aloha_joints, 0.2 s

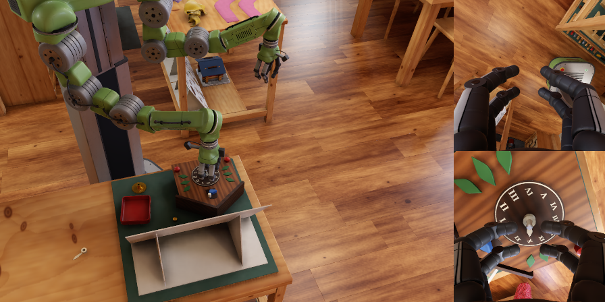R joints -23 13 53 42 130 135 33, 557 1 90, 3 1 -100, -49 87 -1, 28, tips 18 -22 131, 18 22 131, -18 22 130, -18 -22 131. L joints 39 -6 94 30 105 165 156, 422 475 208, 0 0 -100, 0 -100 0, 29, tips 18 23 146, 18 -22 147, -18 -22 147, -18 22 147. Torso joints 679. Base. Camera 1273 -742 1277, -45 53 -72, 74 68 3
[0.684, -0.102, 1.641, 0.525, 1.832, 2.877, 2.718, 0.23, 0.018, 0.023, 0.146, 0.018, -0.022, 0.147, -0.018, -0.022, 0.147, -0.018, 0.022, 0.147, -0.394, 0.222, 0.923, 0.738, 2.266, 2.349, 0.576, 0.22, 0.018, -0.022, 0.131, 0.018, 0.022, 0.131, -0.018, 0.022, 0.130, -0.018, -0.022, 0.131, 0.679, 0.000, 0.000, 0.000]

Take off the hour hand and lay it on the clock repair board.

[0.684, -0.102, 1.641, 0.525, 1.832, 2.877, 2.718, 0.23, 0.018, 0.022, 0.146, 0.018, -0.023, 0.147, -0.018, -0.023, 0.147, -0.018, 0.023, 0.147, -0.395, 0.223, 0.888, 0.751, 2.291, 2.313, 0.601, 0.22, 0.018, -0.023, 0.130, 0.018, 0.022, 0.130, -0.018, 0.022, 0.130, -0.018, -0.021, 0.131, 0.679, 0.000, 0.000, 0.000]
